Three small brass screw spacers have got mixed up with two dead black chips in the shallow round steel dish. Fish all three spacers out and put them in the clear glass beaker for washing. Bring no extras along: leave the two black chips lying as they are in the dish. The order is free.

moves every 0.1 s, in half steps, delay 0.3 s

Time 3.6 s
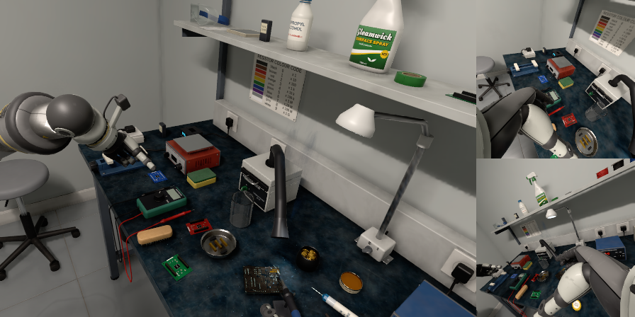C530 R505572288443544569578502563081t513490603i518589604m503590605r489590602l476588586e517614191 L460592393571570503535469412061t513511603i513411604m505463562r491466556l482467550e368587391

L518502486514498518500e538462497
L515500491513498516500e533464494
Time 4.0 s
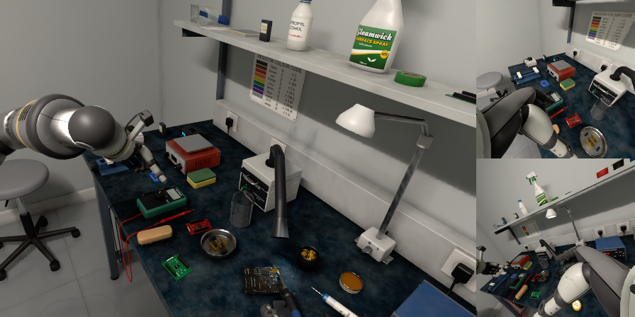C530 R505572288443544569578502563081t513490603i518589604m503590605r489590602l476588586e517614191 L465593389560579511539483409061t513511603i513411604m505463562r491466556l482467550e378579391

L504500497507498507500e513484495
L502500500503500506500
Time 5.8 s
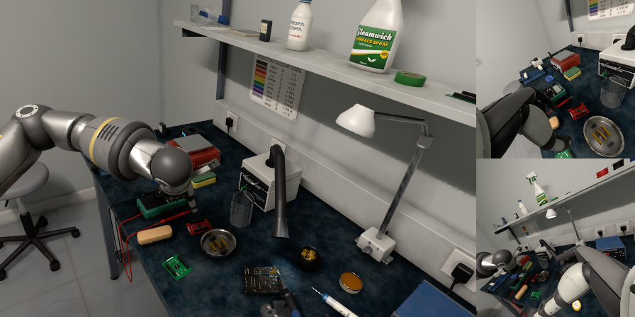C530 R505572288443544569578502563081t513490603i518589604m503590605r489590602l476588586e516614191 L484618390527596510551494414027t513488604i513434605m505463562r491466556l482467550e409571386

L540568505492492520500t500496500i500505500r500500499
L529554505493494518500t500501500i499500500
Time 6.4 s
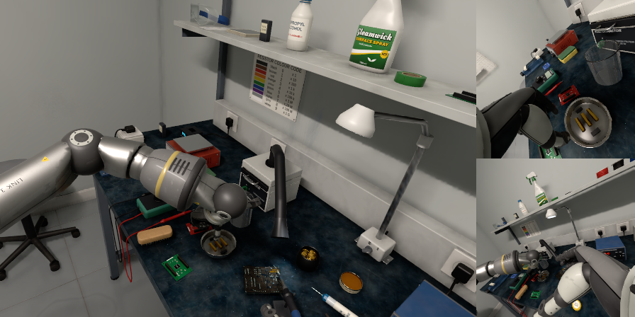C530 R505572288443544569578502563081t513490603i518589604m503590605r489590602l476588586e517614191 L496640392502600501560500420023t513486604i513437605m505463562r492467555l482467550e432580378

hold
hold
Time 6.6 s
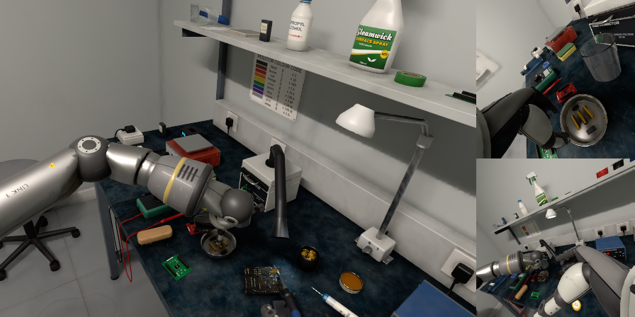C530 R506572288443544569578502563081t513490603i518589604m503590605r489590602l476588586e517614191 L497642392501600501560500420023t512486604i513436605m505463562r492467555l482467550e433581378

hold
hold
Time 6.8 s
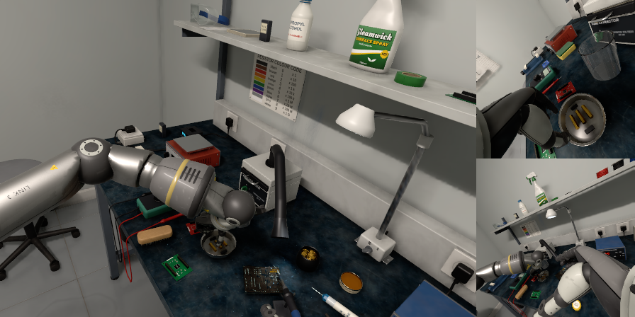C530 R505572288443544569578502563081t513490603i518589604m503590605r489590602l476588586e517614191 L497643392500600500561500421023t513485605i513436605m505463562r492467555l482467550e435582377

L502508508
L501520514
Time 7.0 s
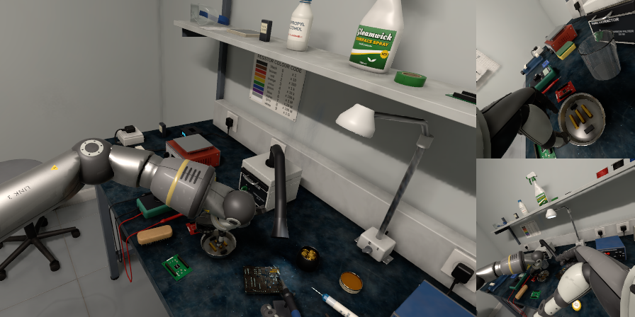C530 R505572288443544569578502563081t513490603i518589604m503590605r489590602l476588586e517614191 L497643392500600500561500421023t513485605i513436605m505463562r492467555l482467550e435582377

L501528514500502502500
L500530512
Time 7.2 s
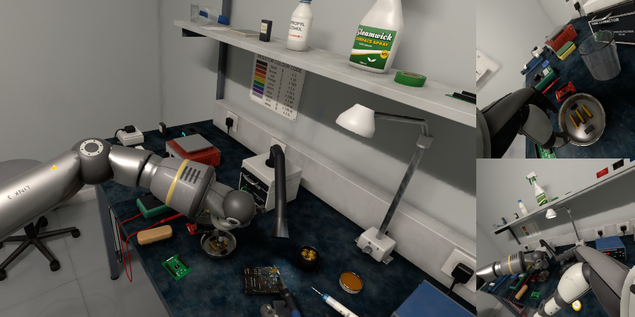C530 R505572288443544569578502563081t513490603i518589604m503590605r489590602l476588586e517614191 L497644392500600500561500421023t513485605i513436605m505463562r492467555l482467550e435582377

L501530506
L500526502
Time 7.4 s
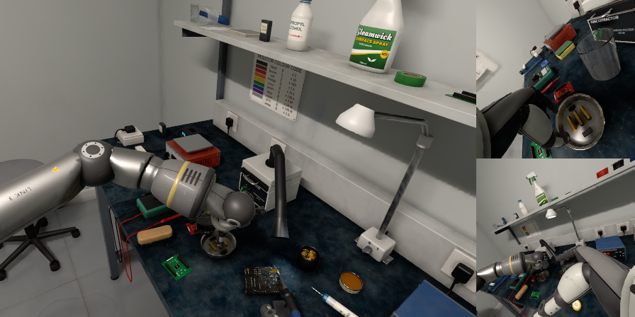C530 R505572288443544569578502563081t513490603i518589604m503590605r489590602l476588586e517614191 L497647394500600500561500420023t513485605i513436605m505463562r492467555l482467550e435584377

L500522500
L500520500
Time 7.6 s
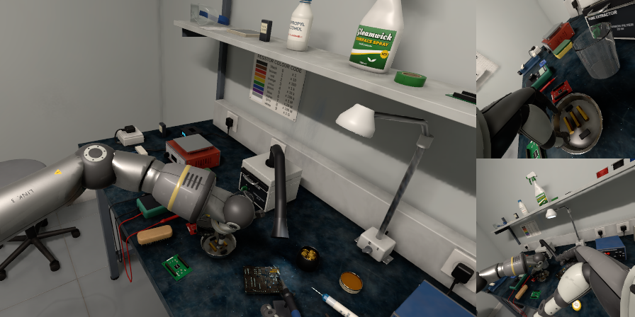C530 R505572288443544569578502563081t513490603i518589604m503590605r489590602l476588586e517614191 L497650395499600500560501420023t513485605i513436605m505463562r492467555l482467550e436586377

L500514500
L500508500t500498500i500501500
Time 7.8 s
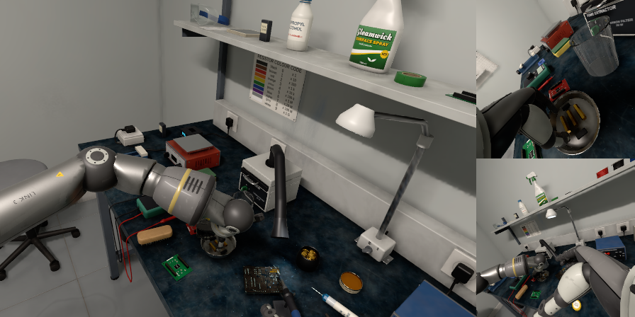C530 R505572288443544569578502563081t513490603i518589604m503590605r489590602l476588586e517614191 L497652395499600500560501420023t513485605i513436605m505463562r492467555l482467550e436587377

L500504500t500495500i500505500
L500504500t500495500
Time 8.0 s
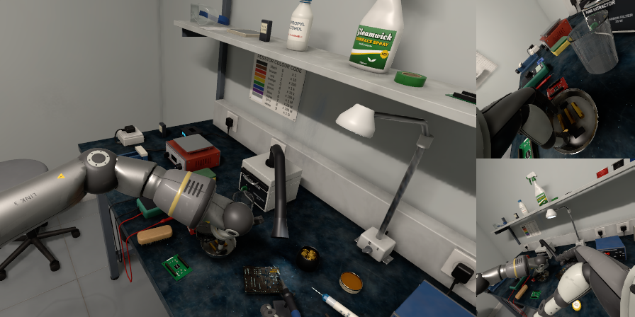C530 R505572288443544569578502563081t513490603i518589604m503590605r489590602l476588586e517614191 L497654395499600500560501420023t513485605i513436605m505463562r492467555l482467550e436588377

Lt500495500i500505500
L500504500500500500500t500495500i500505500
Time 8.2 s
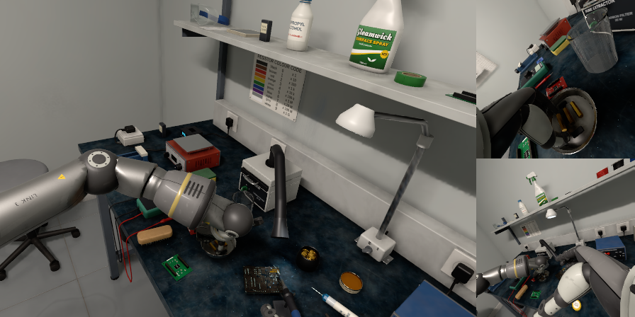C530 R505572288443544569578502563081t513490603i518589604m503590605r489590602l476588586e517614191 L498654395499600500560501420021t513484605i513438605m505463562r492467555l482467550e436588377

Lt501500500i499501500
Lt501498499i500503499m500500499l500500499
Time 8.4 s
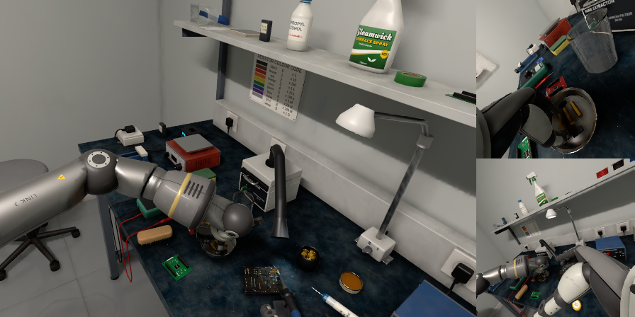C530 R505572288443544569578502563081t513490603i518589604m503590605r489590602l476588586e517614191 L498654395500600500560501420017t512482605i513440605m505463562r492467555l482467550e436588377

L498502500m500500498r500499498l500499498
L498496500t500496499i500504499
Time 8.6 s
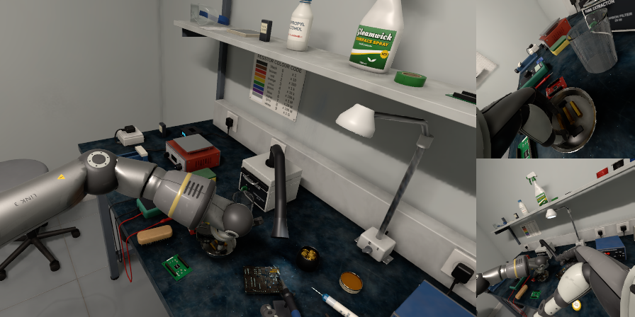C530 R505572288443544569578502563081t513490603i518589604m503590605r489590602l476588586e517614191 L498654395500600500560500420016t512481605i513441606m505463562r492467555l482467550e436588377

L500484500m500500498
L500470502
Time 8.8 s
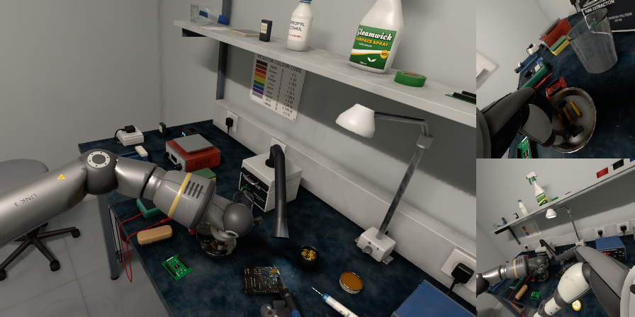C530 R505572288443544569578502563081t513490603i518589604m503590605r489590602l476588586e517614191 L498654395500600500560501420017t513482604i513441605m505463561r492466555l482467549e436588377

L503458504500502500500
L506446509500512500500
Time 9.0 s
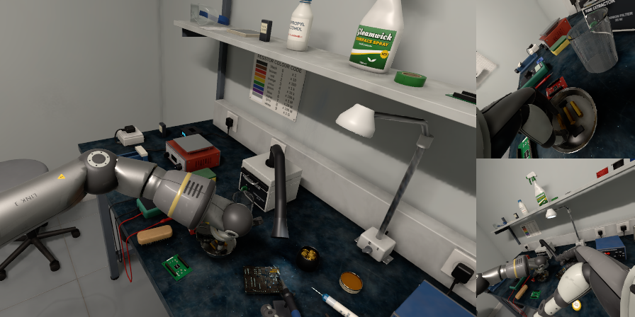C530 R506572288443544569578502563081t513490603i518589604m503590605r489590602l476588586e517614191 L497653395499600500560501420016t512481604i512442605m505463560r492466554l482466548e436588377

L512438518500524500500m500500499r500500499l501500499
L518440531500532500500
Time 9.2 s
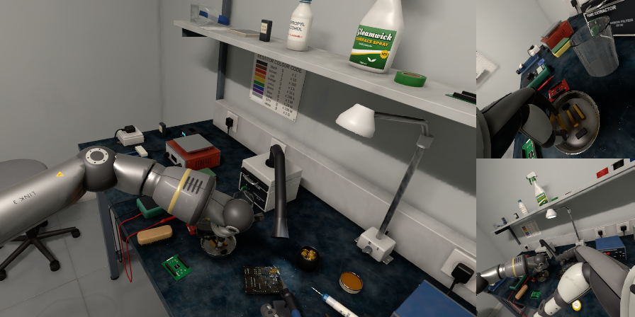C530 R505572288443544569578502563081t513490603i518589604m503590605r489590602l476588586e517614191 L498649395500600500560501420014t512479604i512443605m505463560r492466553l482466548e435585377

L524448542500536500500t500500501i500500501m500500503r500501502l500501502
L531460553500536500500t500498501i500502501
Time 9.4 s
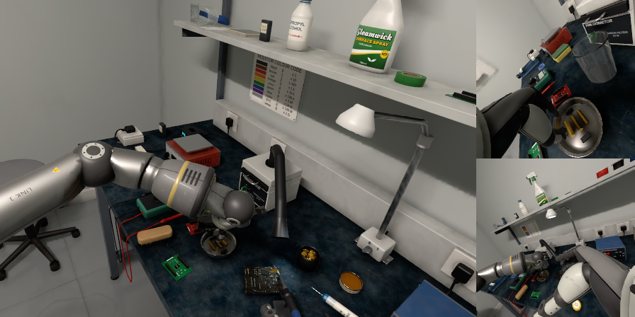C530 R505572288443544569578502563081t513490603i518589604m503590605r489590602l476588586e517614191 L499642397500600500553500415011t512478604i513444605m505463559r492466553l482466548e434582378

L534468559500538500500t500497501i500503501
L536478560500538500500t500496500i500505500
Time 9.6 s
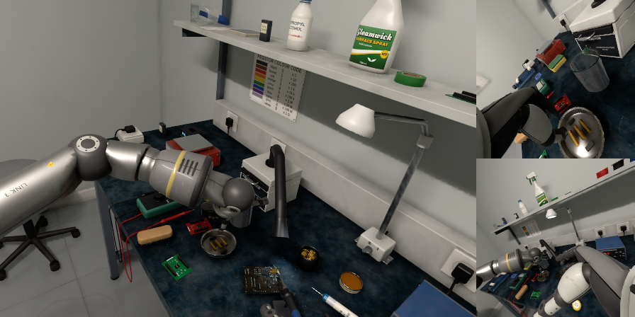C530 R505572288443544569578502563081t513490603i518589604m503590605r489590602l476588586e517614191 L501636401500600500541500409011t512478604i513444605m506464559r492466553l482467548e433579378

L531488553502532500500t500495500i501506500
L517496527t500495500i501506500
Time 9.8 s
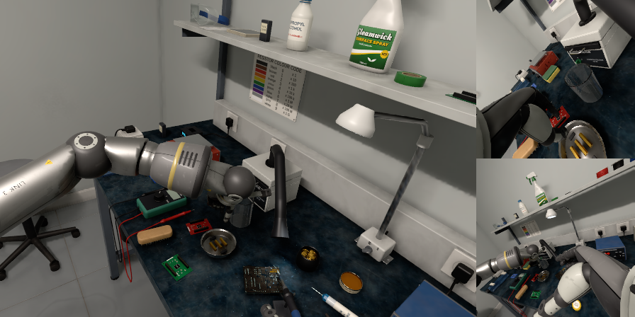C530 R505572288443544569578502563081t513490603i518589604m503590605r489590602l476588586e517614191 L505633408499600500528500404009t513476605i513446606m506464562r492467555l482467550e433579377

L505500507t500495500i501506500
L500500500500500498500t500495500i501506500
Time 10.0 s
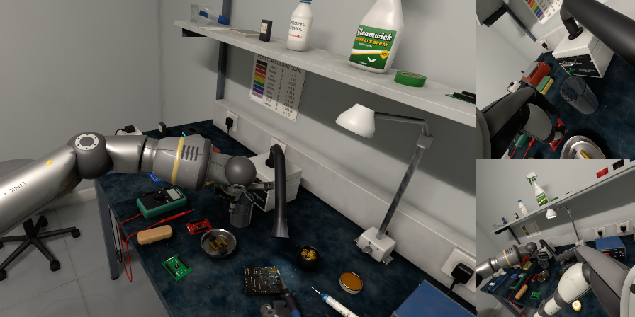C530 R505572288443544569578502563081t513490603i518589604m503590605r489590602l476588586e517614191 L508631414499600500516501401005t513474605i513449606m506463562r492467555l482467550e434580377

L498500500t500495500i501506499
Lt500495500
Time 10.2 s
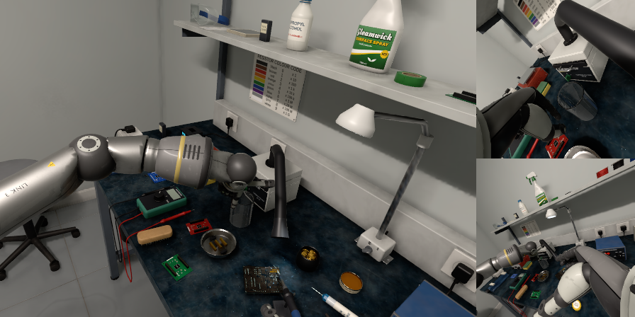C530 R505572288443544569578502563081t513490603i518589604m503590605r489590602l476588586e517614191 L509631415499600501514501401002t513472605i513451606m506463562r492467555l482467550e434580377

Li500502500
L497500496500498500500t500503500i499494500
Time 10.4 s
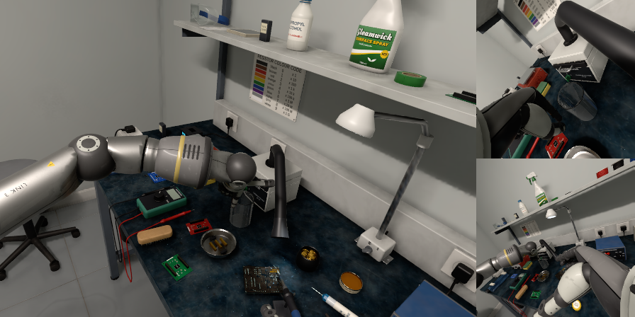C530 R505572288443544569578502563081t513490603i518589604m503590605r489590602l476588586e517614191 L509631415500600501514501401000t513468605i514456606m506463562r492467555l482467550e434580377

L495498493500492500500t500507500i499491500
L488500478500484500500t500510499i498487500
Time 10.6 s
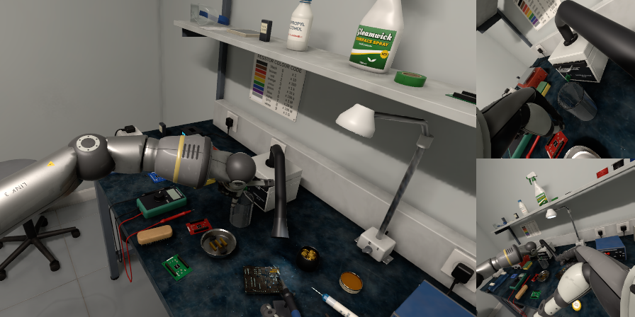C530 R505572288443544569578502563081t513490603i518589604m503590605r489590602l476588586e517614191 L509631415500600501514501401000t513467605i514456606m506463562r492467555l482467550e434580377

L478502459500476500500t500512500i499488500
L467510445500468500500t500512500i499489500
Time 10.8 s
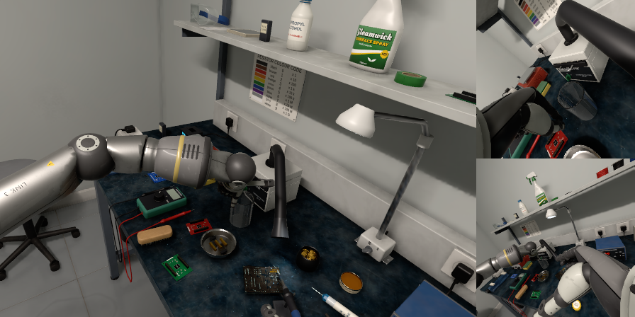C530 R505572288443544569578502563081t513490603i518589604m503590605r489590602l476588586e517614191 L508631414500600501516501401000t513469605i514453606m506463562r492467555l482467550e433579377

L461522436500464500500t500509500i500492500
L464538440498466502500
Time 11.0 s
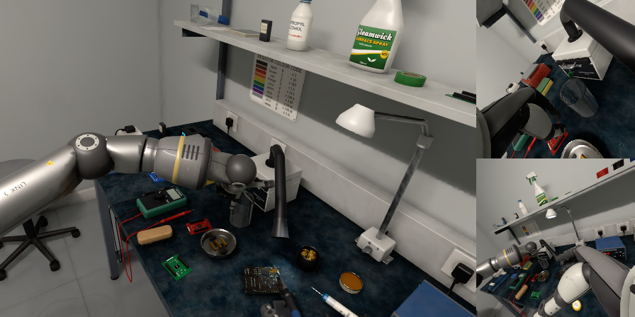C530 R506572288443544569578502563081t513490603i518589604m503590605r489590602l476588586e517614191 L506631410500600501525501403009t513475604i513445606m506463562r492467555l482467550e433579377

L472552452498470502500
L482556469500476500500
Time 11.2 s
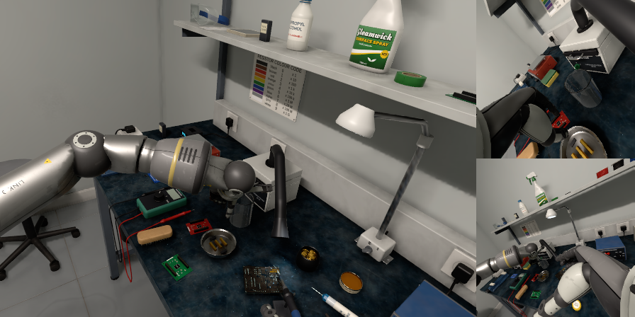C530 R505572288443544569578502563081t513490603i518589604m503590605r489590602l476588586e517614191 L502633403501600501538501407019t513482605i513439606m506463562r492467555l482467550e432578378

L490552482500482500500
L496540491498488500500
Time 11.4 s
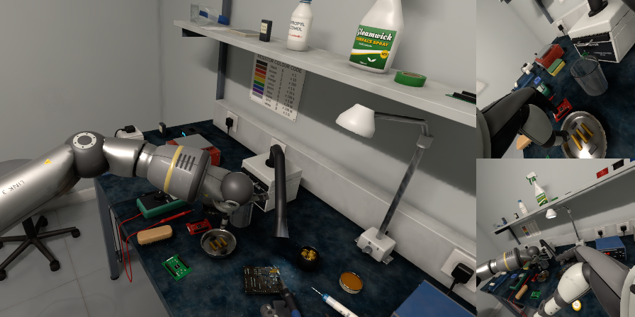C530 R505572288443544569578502563081t513490603i518589604m503590605r489590602l476588586e517614191 L499639398500600500548501412021t512484604i513437606m506463562r492467555l482467550e432581378

L499524496500492500500
L500512500500496500500
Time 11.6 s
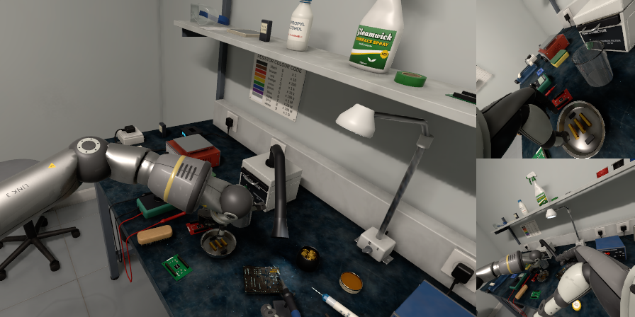C530 R506572288443544569578502563081t513490603i518589604m503590605r489590602l476588586e517614191 L498643396500600501553501415022t512484604i513437606m506463562r492467555l482467550e433582378

hold
L500502502
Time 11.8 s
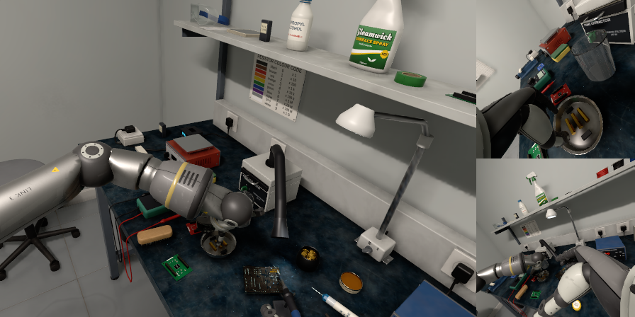C530 R505572288443544569578502563081t513490603i518589604m503590605r489590602l476588586e517614191 L498647395500600500557500418022t512484604i513437606m506463562r492467555l482467550e434585378

hold
hold
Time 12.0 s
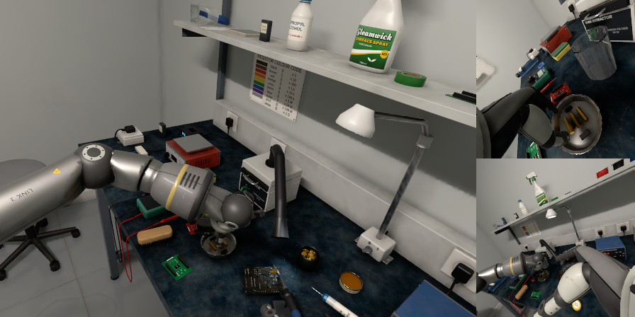C530 R505572288443544569578502563081t513490603i518589604m503590605r489590602l476588586e517614191 L498648395500600500557500418022t512484604i513437606m506463562r492467555l482467550e434586378

L500502500
L500508500
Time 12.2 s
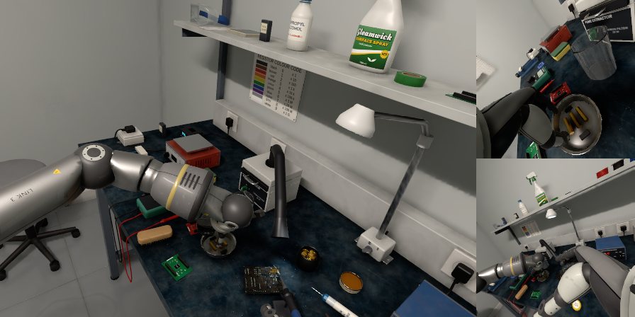C530 R505572288443544569578502563081t513490603i518589604m503590605r489590602l476588586e517614191 L498648395500600500557500418022t512484604i513437606m506463562r492467555l482467550e434586378

L500516500
L500520500
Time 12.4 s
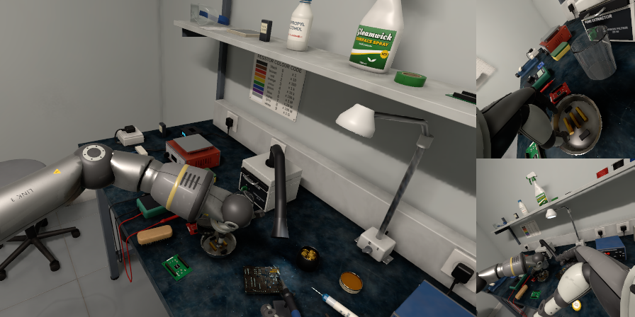C530 R505572288443544569578502563081t513490603i518589604m503590605r489590602l476588586e517614191 L498648395500600500557500418022t512484604i513437606m506463562r492467555l482467550e434586378

L500520500
L500518500
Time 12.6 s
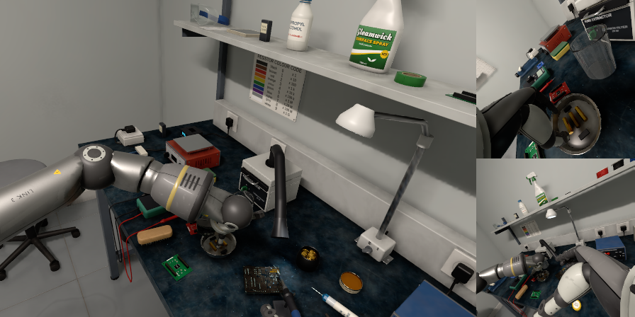C530 R505572288443544569578502563081t513490603i518589604m503590605r489590602l476588586e517614191 L498650395500600500557500418022t512484604i513437606m506463562r492467555l482467550e434587378

L500514500
L500510500
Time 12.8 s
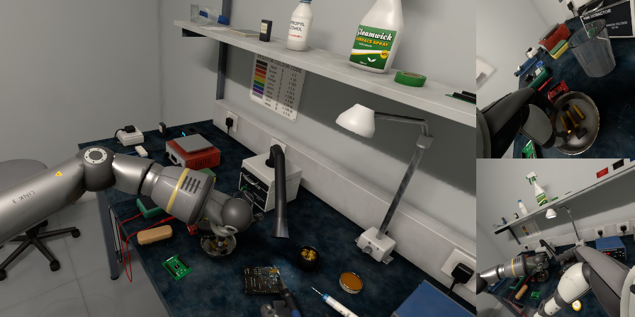C530 R505572288443544569578502563081t513490603i518589604m503590605r489590602l476588586e517614191 L498652395500600500557500418022t512484604i513437606m506463562r492467555l482467550e435588378

L500508500t500498500i500503500
L500506500t500494500i500506500
